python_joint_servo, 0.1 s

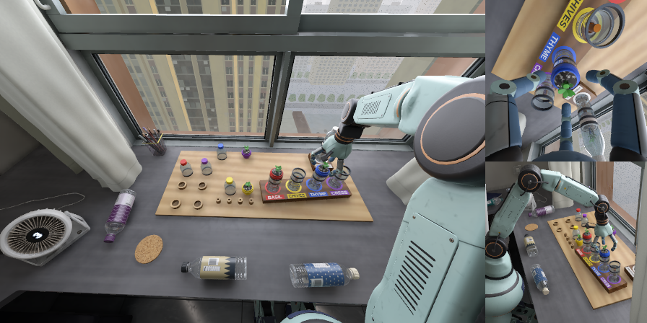R joints 14 19 94 3 52 -27, 496 -121 188, 8 -2 -100, 98 20 7, 70, tips 0 -43 147, 38 21 147, -37 22 146. Torso joints 204. Base. Camera 55 212 691, 67 1 -74, 2 -100 0
arm.servo_j([0.239, 0.339, 1.636, 0.054, 0.915, -0.468])
arm.gripper.move(0.070)
arm.move_thumb(0.000, -0.043, 0.147)
arm.move_index(0.038, 0.021, 0.147)
arm.move_middle(-0.037, 0.022, 0.146)
torso.move(0.204)
base.move(0.000, 0.000, 0.000)

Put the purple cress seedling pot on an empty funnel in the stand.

arm.servo_j([0.225, 0.311, 1.547, 0.051, 1.028, -0.442])
arm.gripper.move(0.073)
arm.move_thumb(0.000, -0.045, 0.147)
arm.move_index(0.039, 0.022, 0.147)
arm.move_middle(-0.038, 0.023, 0.146)
